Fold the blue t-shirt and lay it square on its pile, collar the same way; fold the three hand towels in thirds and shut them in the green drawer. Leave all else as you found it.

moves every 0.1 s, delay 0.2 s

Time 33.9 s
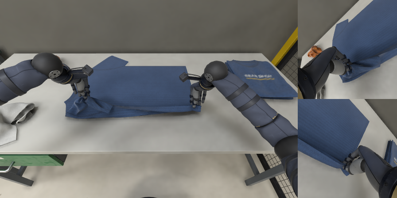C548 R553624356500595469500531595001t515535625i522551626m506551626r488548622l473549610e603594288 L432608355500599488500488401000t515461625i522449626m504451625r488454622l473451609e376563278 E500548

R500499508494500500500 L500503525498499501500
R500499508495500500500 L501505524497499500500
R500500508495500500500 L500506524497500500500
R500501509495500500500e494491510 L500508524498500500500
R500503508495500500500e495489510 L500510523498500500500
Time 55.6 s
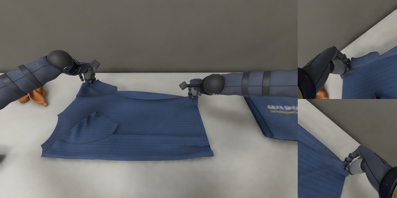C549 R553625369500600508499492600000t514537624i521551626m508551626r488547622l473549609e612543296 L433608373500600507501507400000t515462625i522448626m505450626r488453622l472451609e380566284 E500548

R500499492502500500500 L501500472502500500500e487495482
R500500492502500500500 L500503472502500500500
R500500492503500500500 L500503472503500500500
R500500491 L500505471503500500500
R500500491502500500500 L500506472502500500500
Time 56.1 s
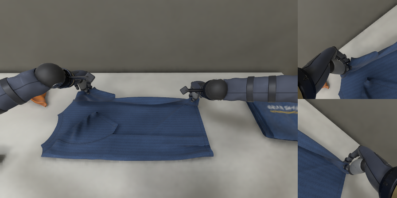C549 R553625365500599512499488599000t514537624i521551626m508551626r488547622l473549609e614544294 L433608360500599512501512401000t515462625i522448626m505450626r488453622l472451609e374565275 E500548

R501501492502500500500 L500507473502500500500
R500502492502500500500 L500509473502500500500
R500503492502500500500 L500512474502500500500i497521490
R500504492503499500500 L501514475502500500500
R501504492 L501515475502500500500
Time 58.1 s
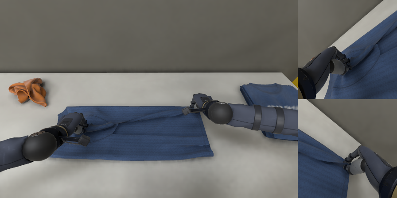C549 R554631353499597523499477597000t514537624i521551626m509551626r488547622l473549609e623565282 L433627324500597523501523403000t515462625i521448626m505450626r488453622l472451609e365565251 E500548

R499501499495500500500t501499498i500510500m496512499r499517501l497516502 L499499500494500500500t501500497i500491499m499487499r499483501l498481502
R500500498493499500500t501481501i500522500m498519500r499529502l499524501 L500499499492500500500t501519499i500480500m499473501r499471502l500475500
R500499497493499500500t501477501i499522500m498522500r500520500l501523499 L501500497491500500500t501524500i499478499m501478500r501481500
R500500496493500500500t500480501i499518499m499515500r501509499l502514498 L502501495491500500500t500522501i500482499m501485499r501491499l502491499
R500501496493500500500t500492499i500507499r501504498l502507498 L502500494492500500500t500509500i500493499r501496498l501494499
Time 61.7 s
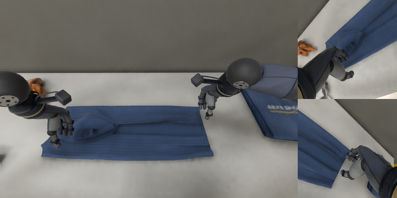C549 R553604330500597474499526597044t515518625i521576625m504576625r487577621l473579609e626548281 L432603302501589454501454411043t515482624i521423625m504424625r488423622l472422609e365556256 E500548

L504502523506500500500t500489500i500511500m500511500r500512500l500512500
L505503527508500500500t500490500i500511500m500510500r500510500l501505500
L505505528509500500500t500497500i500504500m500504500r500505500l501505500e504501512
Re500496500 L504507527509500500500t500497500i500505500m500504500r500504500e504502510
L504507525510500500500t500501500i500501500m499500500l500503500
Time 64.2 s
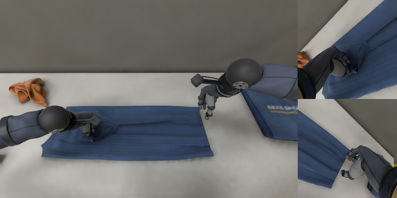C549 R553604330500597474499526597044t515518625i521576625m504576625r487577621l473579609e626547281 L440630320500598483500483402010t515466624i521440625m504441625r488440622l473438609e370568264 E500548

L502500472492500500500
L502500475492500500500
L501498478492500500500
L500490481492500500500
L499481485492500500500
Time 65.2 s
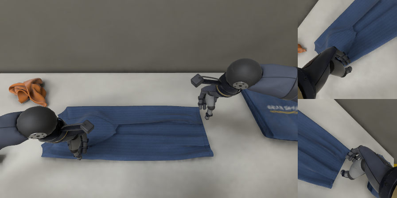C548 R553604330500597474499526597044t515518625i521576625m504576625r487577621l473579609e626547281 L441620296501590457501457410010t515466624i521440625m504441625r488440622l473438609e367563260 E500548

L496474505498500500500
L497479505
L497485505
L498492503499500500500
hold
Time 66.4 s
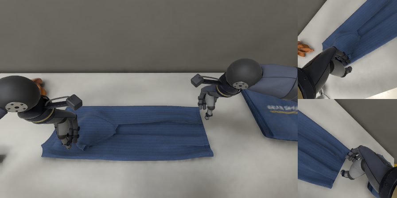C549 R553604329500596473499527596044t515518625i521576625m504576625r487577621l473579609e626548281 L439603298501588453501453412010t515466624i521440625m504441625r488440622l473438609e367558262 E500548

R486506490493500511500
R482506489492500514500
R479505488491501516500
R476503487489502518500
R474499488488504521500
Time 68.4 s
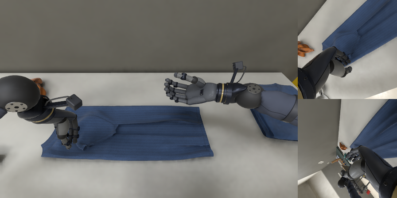C549 R521569338412455514463584540044t515518625i521576625m504576625r487577621l473579609e632562268 L439603298501588453501453412010t515466624i521440625m504441625r488440622l473438609e367558262 E500548

R530506525461523525500
R530514520461522524500
R529519514462521523500e503501492
R528523508462521522500
R525527501462520521500
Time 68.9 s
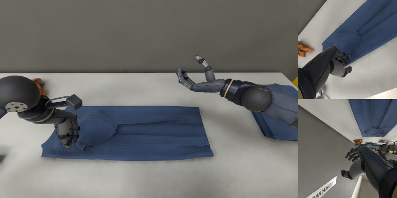C549 R539570356457459581432573502044t515518625i521576625m504576625r487577621l473579609e634561264 L439603298501588453501453412010t515466624i521440625m504441625r488440622l473438609e367558262 E500548

R521527495463519520500
R517528489464518519500e502500494
R513527483465517517500e502502494
R510526477466515515500e501500495
R506522473467514513500e502499495
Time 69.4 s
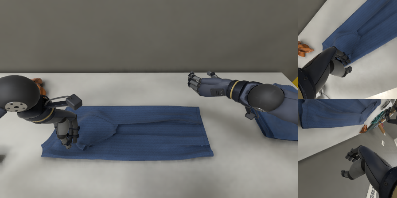C549 R553586356498518598408537492044t515518625i521576625m504576625r487577621l473579609e635560260 L439603298501588453501453412010t515466624i521440625m504441625r488440622l473438609e367558262 E500548

R503519469468513512500
R500516467470511511500
R498513466471509510500
R497509466473508508500
R496506466475507507500
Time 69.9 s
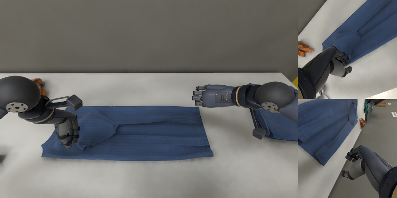C549 R556602337509576564400509503044t515518625i521576625m504576625r487577621l473579609e636559257 L439604298501588453501453412010t515466624i521440625m504441625r488440622l473438609e367558262 E500548

R496503468477506506500
R496501470479505505500
R496499473481504504500e500502499
R497498476484503503500e500504498
R497498479486502502500e500500500
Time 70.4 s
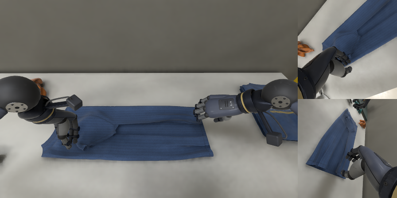C549 R554605320504596527401501512044t515518625i521576625m504576625r487577621l473579609e637558255 L439604298501588453501453412010t515466624i521440625m504441625r488440622l473438609e367558262 E500548

R498497483489501502500e500500499
R498497487491501502500e500499500
R499498490493501501500e501499499
R500498495
hold
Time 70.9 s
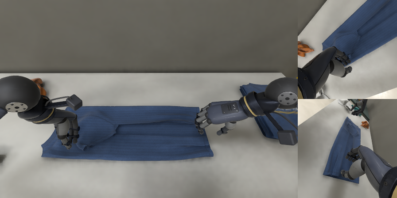C548 R553604308500600503401500516044t515518625i521576625m504576625r487577621l473579609e637558254 L439603298501588453501453412010t515466624i521440625m504441625r488440622l473438609e367558262 E500548

hold
hold
R500501500t500492500i500508501m500507500r500507500l500507500 L507500506501503500500t500508500i500492500m500492500r500492500l500492500
Rt500488500i500512501m500512500r500512500l500509501 L516500513502506499500t500516500i500484500m500483500r500484500l499485500
R500502501 L524500519504509498500t500523500i500477500m500478500r500478500l498480501
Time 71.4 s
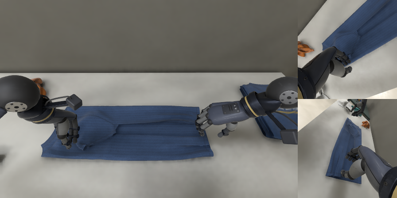C548 R553603306500600500401500517044t515517625i521576625m504576625r487577621l473579609e637558254 L439603298500588453500453412011t515466624i521440625m504440625r488440622l473438609e367558262 E500548

R500503501499499500500 L529500523505512498500t500522500i500479500m500483500r500483500l500482500
R499503500l500502499 L531499523505512498500m500487500r500486500l502489500
R499502500 L532499523505512498500
R499502500 L532500522505512498500l501497499
R500503500 L532500521505512497500m500498500l500497499e523503527
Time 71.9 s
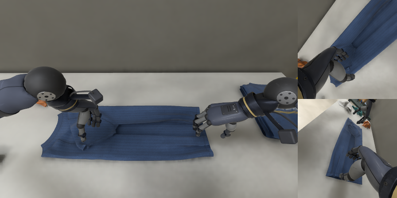C549 R552604306500600500401500516067t515506625i521588626m504588625r487589621l473587610e637559255 L455603311494592461479461410066t515494624i521413625m504414625r488413622l473412610e378564281 E500548

R500504500500499501500 L532499521505512497500
R500504500 L532499520505512498500
R500504501 L532500520505512498500
R499504501 L532500519505512497500
R499504500 L532500518505512497500
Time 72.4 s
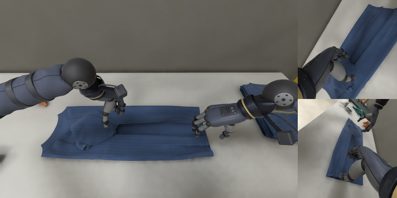C549 R552606307500600500401500515068t515506624i521588626m504588625r487589621l473587610e637559255 L471603322490595470459469414068t515495624i521412625m504412625r488411622l473411609e388565293 E500548

R499504500500499500500 L532500517505512498500
R500504500 L532499517505512498500
R500504500 L533499516505512497500
R500504500 L533500515505512497500
R499505500500499500500 L532500514505512497500
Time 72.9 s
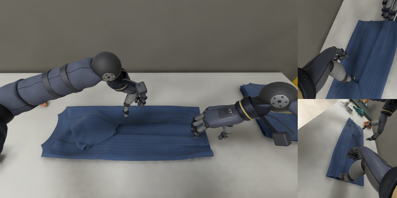C549 R552608307500600500401500514068t515506624i521588626m504588625r487589621l473587610e636560255 L489603333488597481439478424068t515495624i521412625m504412625r488411622l473410609e402567303 E500548

R499505500 L533500514505512497500e523500511
R499504500 L534501514504512497500e525498511
R500504500 L536501514503513497500
R500505501500499500500 L539502513502513497500
R500505501 L541505513502513497500
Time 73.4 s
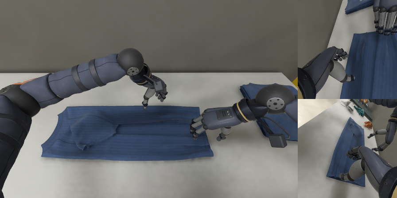C549 R552611307500600499401500513068t515506624i521588626m504588625r487589621l473587610e636561256 L507603341490599491422487439068t515495624i521412625m504412625r488411622l473410609e416568310 E500548

R499504500500499500500 L542507514502513497500
R499505500 L542509513502513497500
R499506500500499500500 L541511512502512496500
R500506500 L539512511501512496500
R500506500 L535513510501513497500
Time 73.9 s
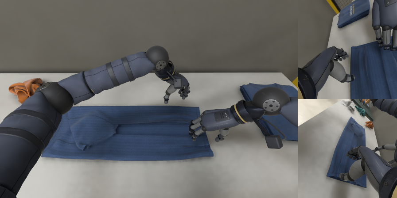C549 R551614307500600499401500511068t515506624i521588626m504588625r487589621l473587610e636562257 L530607349493600496408492461068t515495624i521412625m504412625r488411622l473410609e436570314 E500548

R499508500500499500500 L530515508502513497500e531502498
R499509500 L525517506502512496500e524497499
R500511500 L518518504501510497500e519496499
R500515500 L511521502501508498500e513499498
R499523500 L507528500e509502498
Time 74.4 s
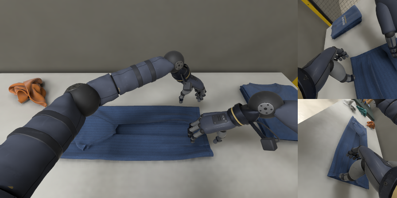C549 R551618307500600499400500510068t515506624i521588626m504588625r487589621l473587610e635564257 L548615354498600499401498483068t515495624i521412625m504412625r488411622l473410609e454571314 E500548

R500529500 L505534500501501499500e508508497
R500526499 L503531500e506512496
R500519499 L501523500
R500510500 L500512500500500500500
hold
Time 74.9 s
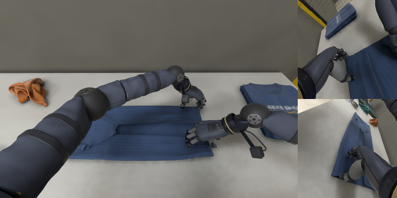C549 R551631307500600499400500510068t515506624i521588626m504588625r487589621l473587610e634567258 L551631354500600500401500489068t515495624i521412625m504412625r488411622l473410609e460573312 E500548

hold
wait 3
R499501500
R499503500 L500501500
R500504499 L500502500
R500504499 L500502500
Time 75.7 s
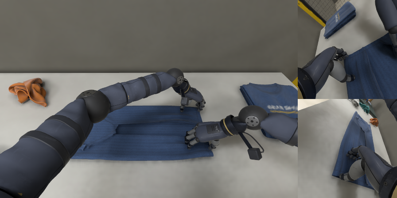C549 R551633308500600499400500510068t515506624i521588626m504588625r487589621l473587610e634568258 L551633354500600500401500489068t515495624i521412625m504412625r488411622l473410609e461575312 E500548

R500504500
R500504500 L500502499
Ri500500499
hold
R501504500 L500502501
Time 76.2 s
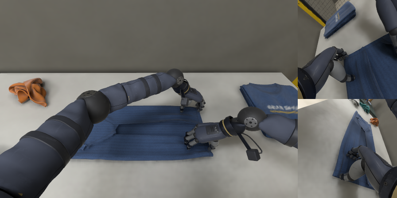C548 R551634308499600500401500510068t515505624i521588626m504588625r487589621l473587610e634569258 L551633354500600500401500489068t515495624i521412625m504412625r488411622l473410609e461575312 E500548

L500502501
L500502501
hold
L500503500
Rt500501500
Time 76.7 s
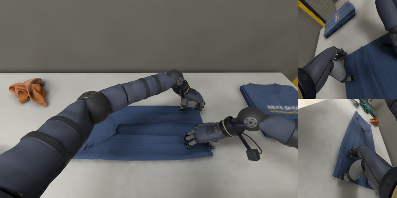C548 R551634308499600500401500510068t515505624i521588625m504588625r487589621l473587610e634569258 L551634354500600500401500489068t515495624i521412625m504412625r488411622l473410609e461576311 E500548

Li500499500
Rm501499501
Ri500500501
Lm499500500
Rt500503500i500496500m500497500r500497500l499502499 Lt501496501i500503501m500503500r500502500l500501500
R499504500t500506500m500495500r500495500l499499499 L498503501t500494500i500506500m500505500r500504500l500504500
R497504500r500495500l499499499 L496503501i500505500r500504500l499503500
R495504499t500506500i500495500m500495500r500495500l499501499 L495503500m500505500r500505500l499500499
R495504499t500505500i500495500m500495500r500495500l499503498 L495503500t500496500i500505500m500505500r500505500l499497498
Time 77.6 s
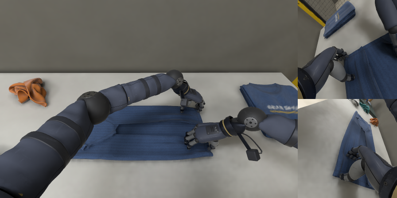C548 R551634308499600500401499510065t515506624i521586625m504587625r487586621l473585610e634569259 L551634354500600500401501489064t515493625i521414626m504414625r488413622l474414610e461576311 E500548

R495504499t500505500i500495500m500495500r500495500 L495503501t500496500m500505500r500505500l499497498
R495504500t500505500i500495500m500496500r500495500l499508498 L495503500t500495500i500505500m500505500r500505500l499492498
R494504500t500505500i500495500m500496500r500495500 L494503500t500496500i500505500m500505500r500505500
R494504499t500505500i500495500m500496500r500495500 L494503501t500496500i500505500m500505500r500505500
R494504499t500505500i500496500m500497501r500495500 L494503501t500496500i500505500m500505500r500505500
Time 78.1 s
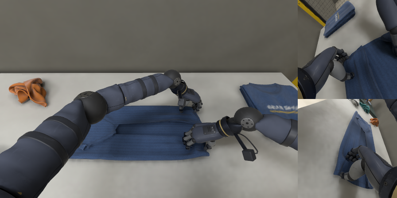C548 R548634308500600500401500510052t515511624i521578625m504578624r487578621l473584611e633571260 L549634354501600500401501489051t515486624i521420625m504421625r488421622l473416611e458576312 E500548

R495503500t501505500i500496500m500497501r500495500 L495504500t500496500i500505500m500504500r500506500
R495503500t501505500i500497500m500497501r500495500 L495504500t500497500i500505500m500504500r500506500
R494504500500499500500t501505501i500497501m500496501r500495500 L494503500t500497500i500505500m500504500r500506500
R494503499t501505500i500498501m500497501r500495500 L494504500t500497500i500505500m500504500r500506500
R494503499i500497501m500497501r500495500 L494504501t500497500i500505500m500504500r500506500
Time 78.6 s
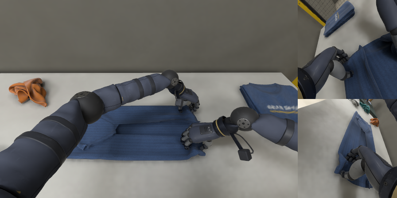C548 R546634308500600500401500510040t514515624i521570625m504570624r488571621l472590609e632572262 L547634354501600500401501489038t515480624i521426625m504427625r488429622l472410609e456577312 E500548

R496504500t500506499i501496500m500496500r500495500 Lt500497500i500505500m500504501r500506500
Rt500505500i501496500m500496500r500495500 Li500505500m500504501r500506500
Rt500505500i500496500m500496500r500495500 L498504500t500497500i500505500m500504500r500506500
Ri500496500m500496500r500495500 Li500506500m500505500r500506500
Rt500505500i500496500m500496500r500495500 L499504500t500497500i500506500m500505500r500506499
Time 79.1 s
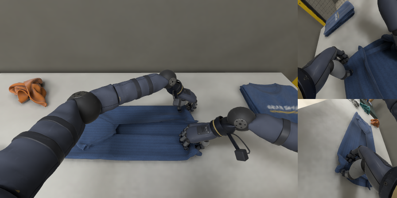C548 R543634308500600500400500509029t515520624i521563625m504564625r488563622l472590609e631573263 L545634354501600500401501489028t515476624i521432626m504434625r488438622l472410609e454577312 E500548

Rt500505500i500496500m500496500r500495500 Lt500497500i500506500m500504500r500506499
Rt500506500i500496500m500496501r500495500 Lt500496500i501506500m500504500r500506500
Rt501506500i500495500m500496501r500495500 Li501506499m500504500
Rt501506500i500495500m500495500r500494500 Lt500496500i500506499m500504500r500505500
Rt501507500i500494500m500495500r500494500 Lt499496500i500506500m500504501r500504500
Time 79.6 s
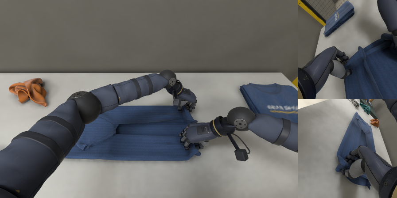C548 R543634308500600500400500509021t514523625i521558625m504558625r488556622l472590609e631573264 L545634354501600500401501489017t515472624i521440626m504440625r488447622l472410609e454577312 E500548

Rt501503500i500494500m500494500r500494499 Lt499495500m500504500
Ri500493499m500494500 Lt500494500i500506500m500505500
R500502500i500493498m500494499 L499501501t500493500i500507499m500505500
R500496501t501510498m500498498r500498500 L497495501t500497499i500508498m500505500
R498488501t502523494i499490496m501495497 L496487501m500506500
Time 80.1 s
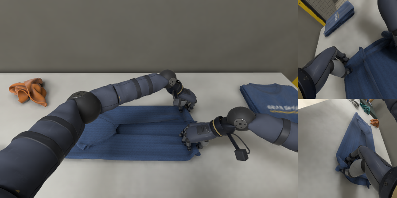C548 R543634308500600500400500509014t514524625i521552626m504552626r487549622l472590609e631573264 L545634354500600500401501489009t515470625i521445627m504446625r488452622l472410609e454577313 E500548

R496479501t504536487i498484492m501493495l501499500 L494479500t501489497i499506498m500502498
R493474500t505541481i497479489m501490494l501498501 L491474499t502476493i498510496m500504497
R491473500500501501500 L489473499t504463486i497517493m500507495l500501500
R489475500500501502500i498478489m501489495l500498501 L488474500t506457479i497523489m501511494l500502501
R488476500500500503500t506539482 L488476500
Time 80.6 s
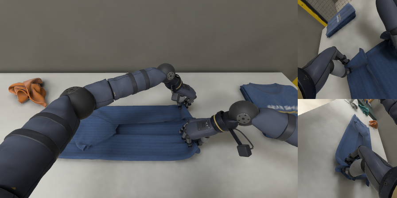C549 R541626308500600500400500509006t514530624i521550625m504551625r487548622l472589609e631571265 L542626354500600500401500489005t515469625i521450626m504449626r488452622l472410609e449573314 E500548

R488479500500500503500t506539481i497477488m501488494l500499500 L488478500t506457478l500502501e488486504
R490484500500500502500i497476488m501487494l501501500 L489484500i497523488
R494490500t506539481 L493490500l501500500
R497496500
Rm501487493
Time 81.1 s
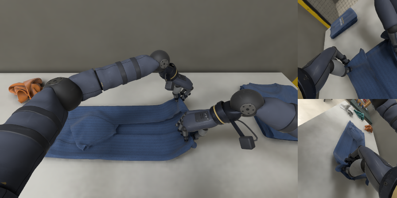C549 R535614308495600500401495510004t514531624i522551626m502550626r487548622l472586610e630570268 L535614354500600500401500489003t515467625i521449626m506449626r488452622l472412610e442567315 E500548

Rt505540481m500486493
hold
hold
Rt506541480
Rm502486492
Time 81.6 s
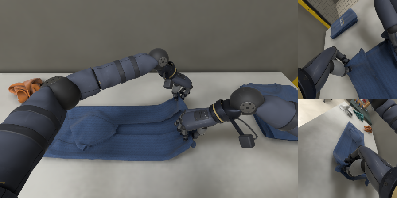C549 R534613308495600500401495510004t515531624i522550626m503550627r487548623l472587610e630570269 L535613354500600500401500489002t515466625i521448626m506448626r488452622l473412610e441566315 E500548

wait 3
R495492499 L495492500
R490483499500500501500 L489483501
R483475499501500501500 L482475501
R478471498501500501500 L477471502
R475470498 L474470501
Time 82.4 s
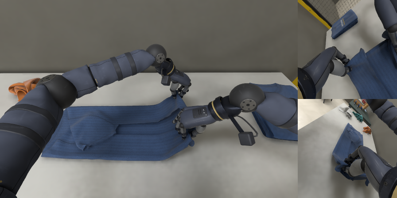C549 R531608307494600500401494510004t515531624i522550626m504551627r487548623l472587610e629570271 L531608354500600500401500489002t515466625i521448626m506448626r488452622l473412610e439565316 E500548

R475472499500500501500e484494527 L473472501499501501500
R473474499500500502500e481493528 L472475501
R472477498 L471477501500501500500
R470478498500500501500 L469478501500501499500
R467479499 L467479502500501498500e475491494
